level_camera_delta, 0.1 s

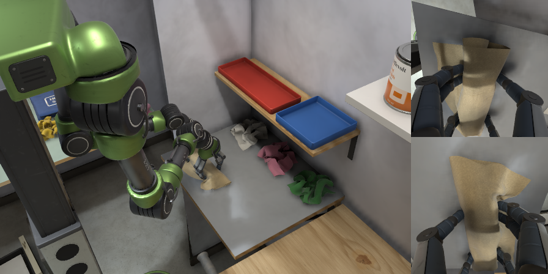R -51 1079 1081, 0 100 0, -84 0 -55, 56, tips 0 -36 146, 12 38 147, -12 37 147. L -123 1079 1184, 0 100 0, 81 0 59, 56, tips 0 37 146, 12 -35 147, -12 -36 147. Base. Camera 1997, -4 64 77, 100 7 0

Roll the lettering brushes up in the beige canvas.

R500500500500500500484t500504500i500495500m500495500 L500500500500500500485t500497500i500505500m500505500 B500500500
